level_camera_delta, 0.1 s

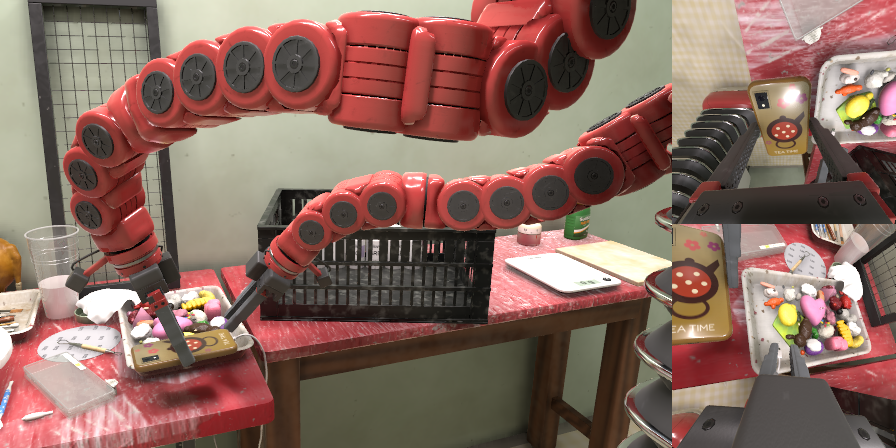R -172 420 883, -62 77 16, -14 -31 94, 16. L -223 399 753, 31 94 12, -41 2 91, 72. Camera 484, 0 27 96, 100 -1 0

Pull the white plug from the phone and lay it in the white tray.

R500496499 L501495501500500500490
